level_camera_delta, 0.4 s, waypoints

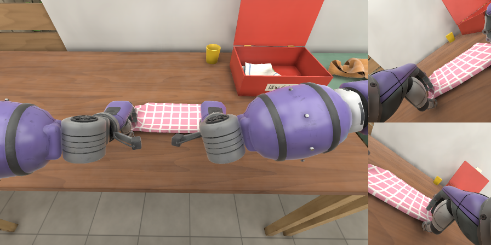R 65 400 337, 3 96 30, 8 -30 95, 30, tips 15 24 124, 21 69 125, 4 69 125, -12 70 121. L -158 400 337, 0 95 30, 0 30 -95, 30, tips 15 -25 124, 21 -69 125, 4 -69 125, -13 -70 122. Base. Head 0 49. Camera 427, 0 75 66, 100 0 0

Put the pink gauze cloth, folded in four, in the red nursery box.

R500499492492497501501t500500500i500501500m500500500r500500500 L500500493492500500501t500500500i500499501m500501500r500500501
